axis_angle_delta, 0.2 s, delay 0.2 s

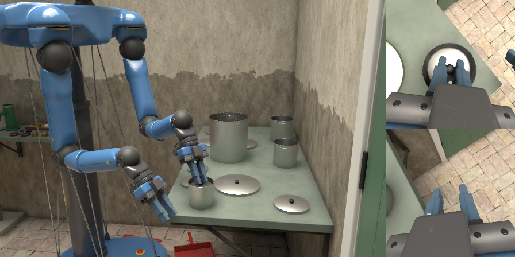R 530 -253 36, 67 -6 -74, -8 -100 0, 30. L 566 -90 92, 45 -27 -85, -53 -85 -1, 16. Base. Camera 1034 -1028 584, -45 85 -28, 89 46 -3

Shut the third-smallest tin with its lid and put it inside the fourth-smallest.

right position: 0.0 0.0 0.0
left position: 0.0 0.0 0.0; gripper: 2.7
base: 0.0 0.0 0.0
